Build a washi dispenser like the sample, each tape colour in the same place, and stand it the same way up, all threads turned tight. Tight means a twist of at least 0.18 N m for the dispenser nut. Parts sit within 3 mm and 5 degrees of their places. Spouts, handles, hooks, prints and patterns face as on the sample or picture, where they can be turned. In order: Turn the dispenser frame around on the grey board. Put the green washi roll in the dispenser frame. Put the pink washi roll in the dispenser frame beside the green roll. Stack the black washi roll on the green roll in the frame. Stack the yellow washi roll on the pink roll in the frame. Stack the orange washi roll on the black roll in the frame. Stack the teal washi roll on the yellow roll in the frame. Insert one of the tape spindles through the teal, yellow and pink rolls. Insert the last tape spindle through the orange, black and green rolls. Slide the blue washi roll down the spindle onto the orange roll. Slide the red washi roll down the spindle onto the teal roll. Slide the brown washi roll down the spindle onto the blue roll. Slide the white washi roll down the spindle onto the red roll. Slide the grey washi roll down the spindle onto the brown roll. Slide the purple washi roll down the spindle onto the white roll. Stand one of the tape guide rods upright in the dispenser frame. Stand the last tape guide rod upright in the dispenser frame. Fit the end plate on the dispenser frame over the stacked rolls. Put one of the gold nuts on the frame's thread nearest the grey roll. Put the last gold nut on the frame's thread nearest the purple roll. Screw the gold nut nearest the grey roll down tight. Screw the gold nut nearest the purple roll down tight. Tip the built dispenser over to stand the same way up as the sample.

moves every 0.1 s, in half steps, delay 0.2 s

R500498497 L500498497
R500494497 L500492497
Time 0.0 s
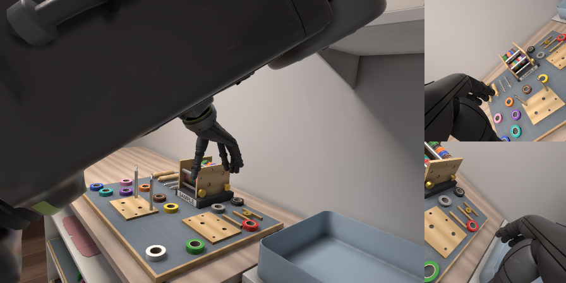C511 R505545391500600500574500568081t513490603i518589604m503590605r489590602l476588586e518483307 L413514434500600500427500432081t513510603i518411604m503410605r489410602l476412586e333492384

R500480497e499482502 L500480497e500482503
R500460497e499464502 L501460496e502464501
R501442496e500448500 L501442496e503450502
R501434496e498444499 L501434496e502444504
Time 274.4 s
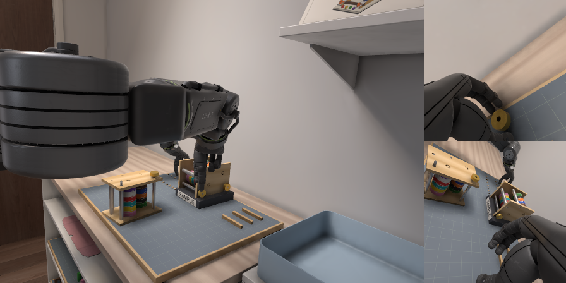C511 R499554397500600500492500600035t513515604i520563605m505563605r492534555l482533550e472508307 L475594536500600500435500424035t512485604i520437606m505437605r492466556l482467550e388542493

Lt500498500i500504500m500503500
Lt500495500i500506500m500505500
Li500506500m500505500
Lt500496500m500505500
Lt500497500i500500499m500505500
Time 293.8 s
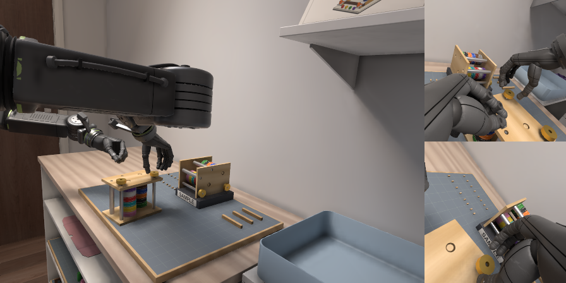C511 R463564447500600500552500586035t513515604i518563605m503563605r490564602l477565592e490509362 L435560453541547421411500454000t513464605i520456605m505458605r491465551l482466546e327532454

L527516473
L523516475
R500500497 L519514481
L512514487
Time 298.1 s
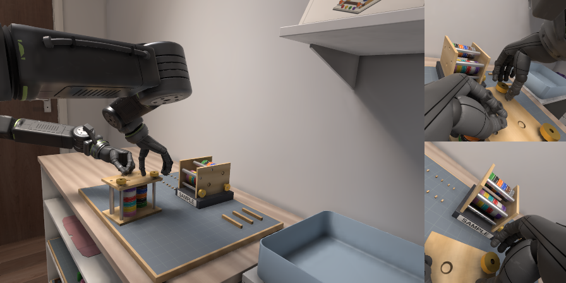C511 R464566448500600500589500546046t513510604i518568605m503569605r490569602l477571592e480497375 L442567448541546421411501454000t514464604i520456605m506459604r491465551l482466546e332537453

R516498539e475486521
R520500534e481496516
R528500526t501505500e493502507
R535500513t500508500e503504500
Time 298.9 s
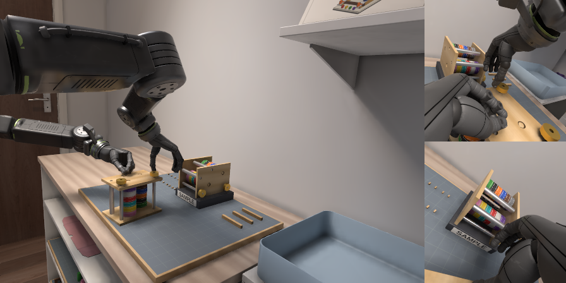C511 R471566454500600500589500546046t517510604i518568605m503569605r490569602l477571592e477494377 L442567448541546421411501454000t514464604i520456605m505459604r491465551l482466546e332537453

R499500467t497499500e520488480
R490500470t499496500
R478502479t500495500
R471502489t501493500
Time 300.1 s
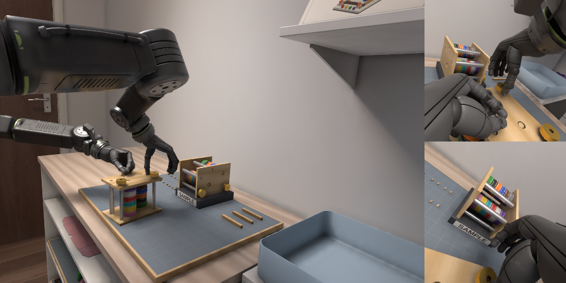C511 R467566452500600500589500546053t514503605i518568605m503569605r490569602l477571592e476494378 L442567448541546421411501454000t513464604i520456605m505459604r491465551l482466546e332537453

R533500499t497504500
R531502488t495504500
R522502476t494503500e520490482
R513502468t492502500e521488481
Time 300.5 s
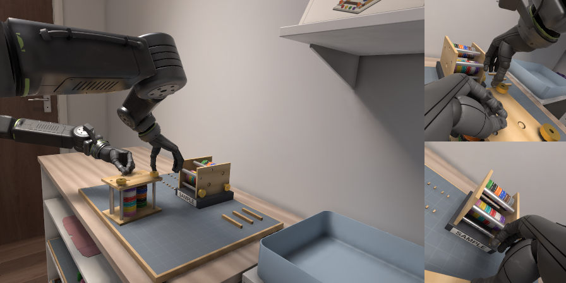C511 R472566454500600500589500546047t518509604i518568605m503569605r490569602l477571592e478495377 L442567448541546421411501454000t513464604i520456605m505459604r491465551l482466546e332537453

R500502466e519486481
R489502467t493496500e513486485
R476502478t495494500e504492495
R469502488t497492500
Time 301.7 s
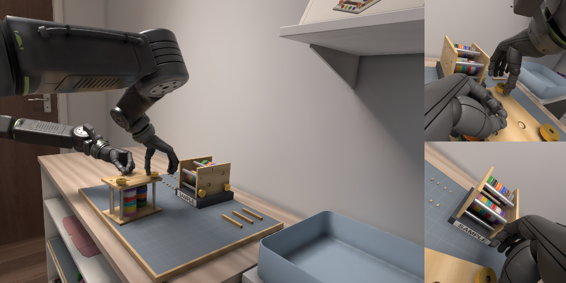C511 R467566452500600500589500546054t510502604i518568605m503569605r490569602l477571592e477494378 L442567448541546421411501454000t513464604i520456605m505459604r491465551l482466546e332537453

R534502500t502509500
R531502488t499507500 Lm499500501
R522502476t497505500
R512502469t495503500e520488482
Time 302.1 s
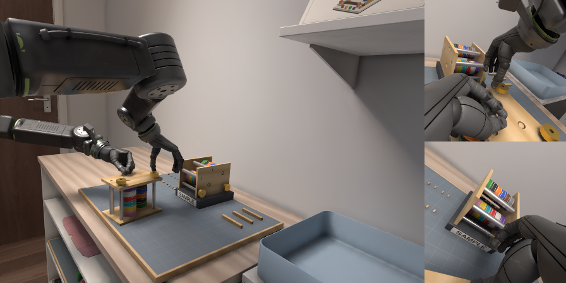C511 R472566454500600500589500546046t518509605i518568605m503569605r490569602l477571592e478495377 L442567448541546421411501454000t513464604i520456605m505460604r491465551l482466546e332537453

R501502468t494500500e516486485
R490500470t494497500
R476502478t494494500
R469502488t496492500
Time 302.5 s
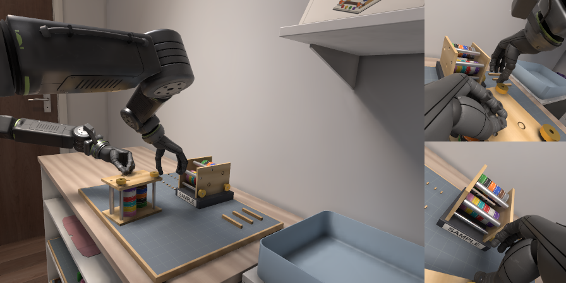C511 R474566450500600500589500546039t515517604i518568605m503569605r490569602l477571592e481493374 L442567448541546421411501454000t513464604i520456605m505460604r491465551l482466546e332537453

R464502501t498490500
R465502514t501489500 Lm500499501
R474502526t503491500
R484500533t506494500
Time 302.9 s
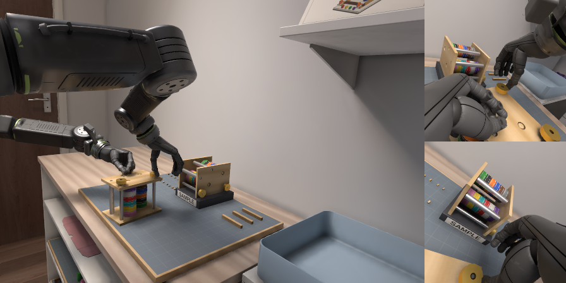C511 R470566448500600500589500546043t507513604i518568605m503569605r490569602l477571592e480493375 L442567448541546421411501454000t513464604i520456605m505460603r491465551l482466546e332537453

R500500534t508498501
R513500534t508502501
R526502526t507505501
R534502515t505508501
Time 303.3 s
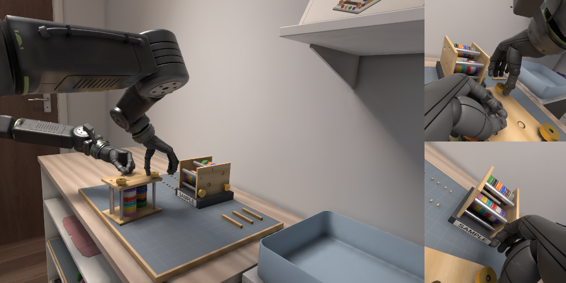C511 R467566452500600500589500546054t510502604i518568605m503569605r490569602l477571592e477494378 L442567448541546421411501454000t513464604i520456605m505459604r491465551l482466546e332537453

R534502500t502509500
R529502487t499507500e516490485
R522502476t496506500
R515502469t493505500
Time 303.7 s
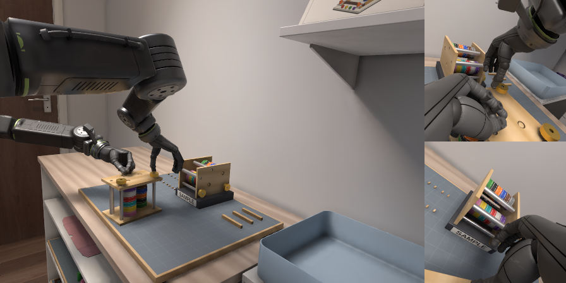C511 R472566454500600500589500546048t519508605i518568605m503569605r490569602l477571592e478495377 L442567448541546421411501454000t513464604i520456605m505459603r491465551l482466546e332537453

R502502467t492502500
R489502467t491498500
R476502478t492495500
R469502488t494493500
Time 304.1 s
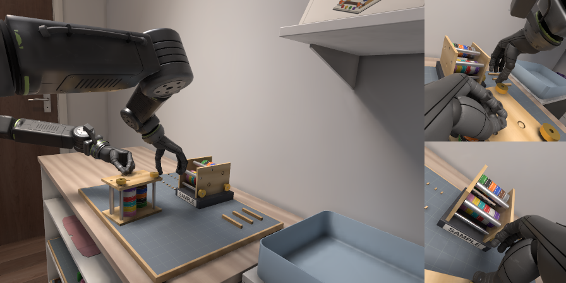C511 R474566450500600500589500546039t516517604i518568605m503569605r490569602l477571592e481493374 L442567448541546421411501454000t513464604i520456605m505459603r491465551l482466546e332537453

R466502503t497491500
R466502513t501490500
R468502516t503490500
R471500513t507492501
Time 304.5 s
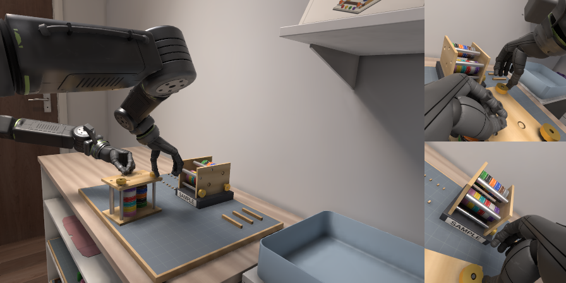C511 R470566448501600500589499546041t506514604i518568605m503569605r490569602l477571592e480493375 L442567448541546421411501454000t513464604i520456605m505459603r491465551l482466546e332537453

R472500502t509496501e483486513
R474500488t506501501e487474508 Lt501496499
R481500486t502504500e489472505
Rt500505500
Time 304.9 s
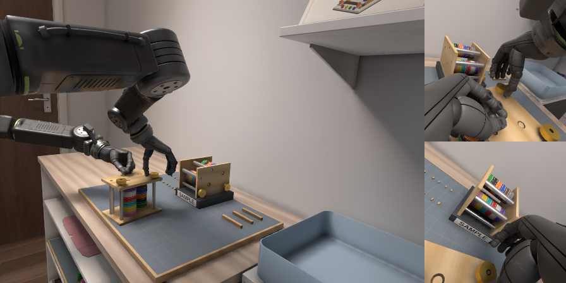C511 R465566449500600500589500546051t512505604i518568605m503569605r490569602l477571592e477492377 L442567448541546421411501454000t513464604i520456605m505459603r491465551l482466546e332537453

hold
hold
hold
R515502503
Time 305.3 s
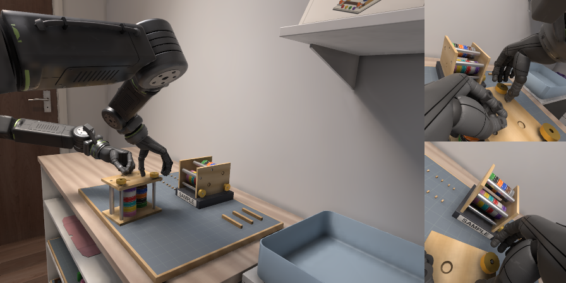C511 R463566447500600500589500546046t513510604i518568605m503569605r490569602l477571592e476490377 L442567448541546421411501454000t514464604i520456605m505459603r491465551l482466546e332537453

R527502507499502502500
R528502520
R521502532
R516502536
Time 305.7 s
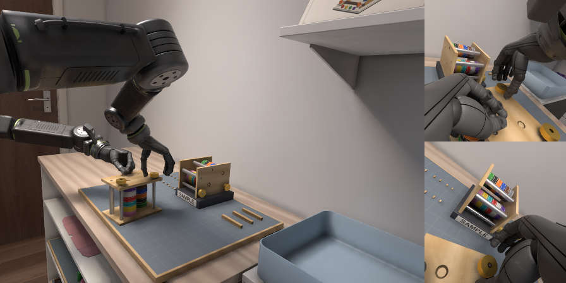C511 R466566448500600500589500546046t513510604i518568605m503569605r490569602l477571592e477490377 L442567448541546421411501454000t514464604i520456605m505459603r491465551l482466546e332537453

R519500536
R526500526t502506500
R534500515t501508500
R537502500t500509500
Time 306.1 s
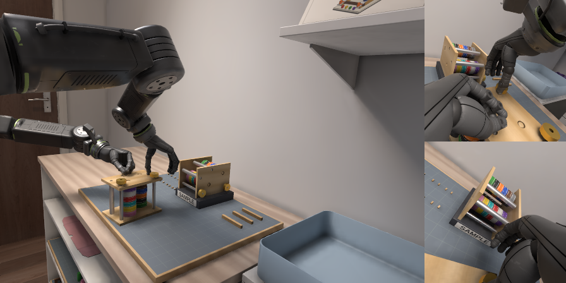C511 R468566454499600499589501545052t513504604i518568605m503569605r490569602l477571592e475493379 L441567448541546421411501454000t514464604i520456605m505459604r491465551l482466546e332537453

R534502487t498509500e516490485
R526502474t496507500e521488481
R515502469t494504500e521488481
R502500467t495500500e519486481
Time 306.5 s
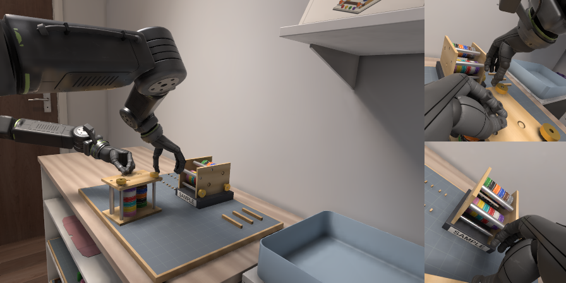C511 R473566453500600500589501545042t515514604i518568605m503569605r490569602l477571592e477492377 L442567448541546421411501454000t514464604i520456605m505459603r491465551l482466546e332537453

R487502471t497498500
R478502479t499496500
R471502489500500500500t501494500
R467502501t502491500 Lm500500501
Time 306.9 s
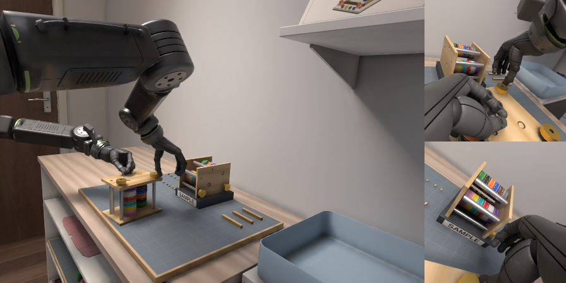C511 R472566448500600500589500545038t510517604i518568605m503569605r490569602l477571592e479490375 L442567448541546421411501454000t514464604i520456605m505459603r491465551l482466546e332537453

R466502513t503490500
R474500526t506491501
R483500534t509493501
R499500536t510498501
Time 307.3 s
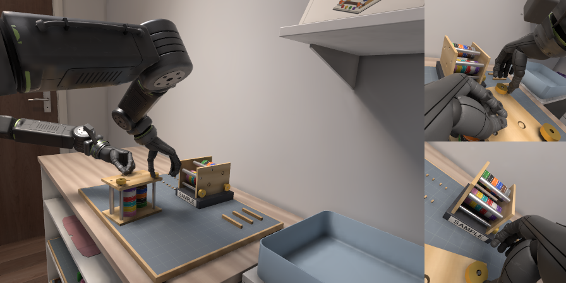C511 R468567448500600500589500545048t506507604i518568605m503569605r490569602l477571592e478491376 L442567448541546421411501454000t514464604i520456605m506459603r491465551l482466546e332537453

R513502534t508503500 Lm499501501
R525502523t502505500
R532502511t498505500
R533500499t497504500
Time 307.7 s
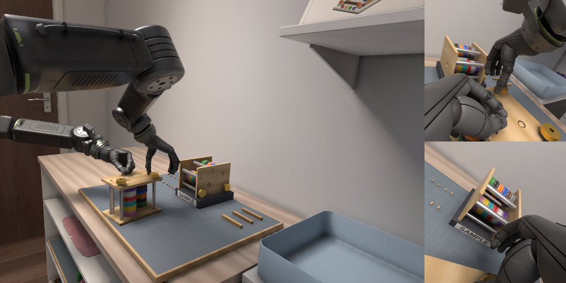C511 R468567454500600500589500545050t516506604i518568605m503569605r490569602l477571592e475493379 L442567448541546421411501454000t514464604i520456605m506459604r491465551l482466546e332537453

R531500488t496504500
R525502476t494504500e520488482
R516502467t491504500
R503502465t490501500
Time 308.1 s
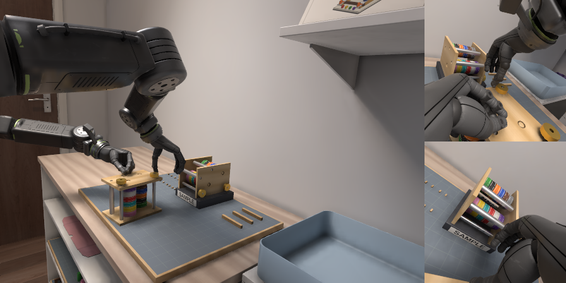C511 R473566453500600500589500545045t519511604i518568605m503569605r490569602l477571592e477493377 L441567448541546421411501454000t514464604i520456605m505459604r491465551l482466546e332537453

R489502467t491497500
R476502475t494495500
R469502488t496493500
R469500502t499495500
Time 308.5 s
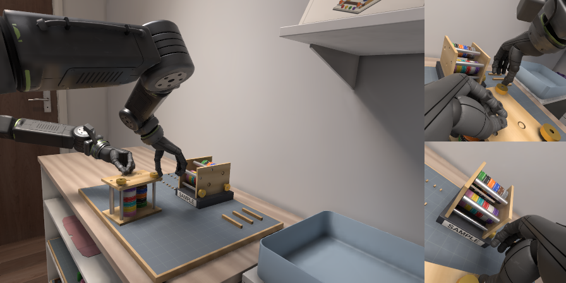C511 R472567448500600500589500545042t509514604i518568605m503569605r490569602l477571592e480490375 L442567448541546421411501454000t514464604i520456605m505460603r491465551l482466546e332537453

R469500515t502495500
R480500525t504497500
R487502532t506498500
R500502534t508501501
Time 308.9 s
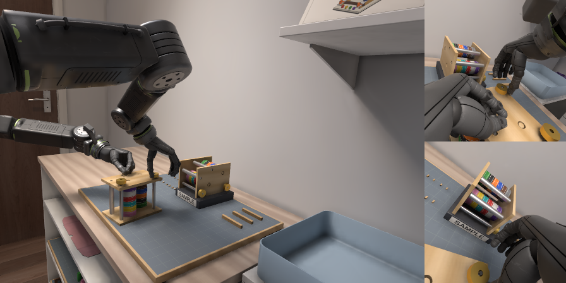C511 R468566449500600500589500545049t505507604i518568605m503569605r490569602l477571592e478491376 L442567448541546421411501454000t514464604i520456605m505460603r491465551l482466546e332537453

R514502532t510504501
R527500524t509507501
R534500515t506510500
R536500499t502509500e510498493
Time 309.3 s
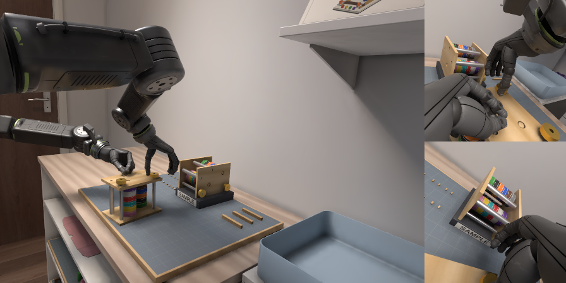C511 R468567454500600500589500546052t515504604i518568605m503569605r490569602l477571592e475493379 L442567448541546421411501454000t514464604i520456605m505459604r491465551l482466546e332537453

R531502488t499506500e516492485
R522502476t497503500e519490484
R512502469t496499500e520490482
R501500468t495497500e516486485 Lt500495499
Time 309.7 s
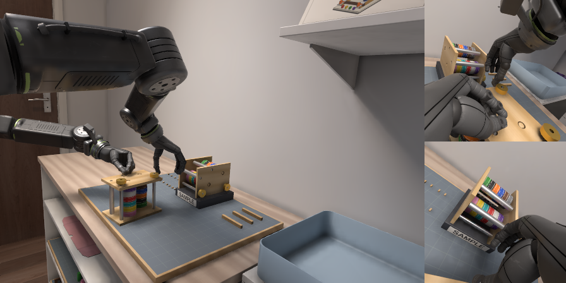C511 R473567453500600500589500545042t517514604i518568605m503569605r490569602l477571592e477492377 L442567448541546421411501454000t514464604i520456605m505460604r491465551l482466546e332537453

R488502469t494494500
R476502478t495493500
R468502487t496490500
R464502501t498487501
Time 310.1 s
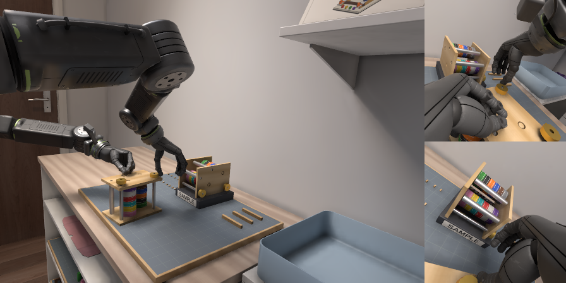C511 R473567448500600500589500545038t512518604i518568605m503569605r490569602l477571592e480490375 L442567448541546421411501454000t514464604i520456605m505460603r491465551l482466546e332537453

R463502513t501485501
R465502517t504484501 Lm500500501
R465502514t508484501 Lt500496498
R464502501t512483501
